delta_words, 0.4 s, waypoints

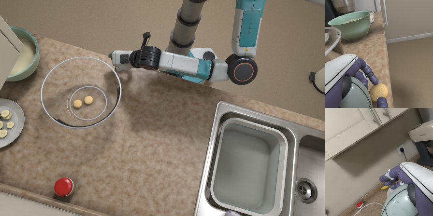R -289 553 637, 47 32 -82, -86 -4 -51, 93, tips 15 -10 122, 21 103 119, 4 105 123, -13 105 119, -28 101 98. L -75 898 525, -2 90 44, 100 0 4, 10, tips 18 -26 104, 18 -68 105, 6 -34 78, -8 -30 71, -17 -31 64. Camera 950, 10 94 32, 99 -11 0

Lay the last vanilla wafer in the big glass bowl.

R right 0 tipaway 0 L right 4 up 54 near 11 ccw 18 close 10t500497499i500505498m500501497r500500496l501500498
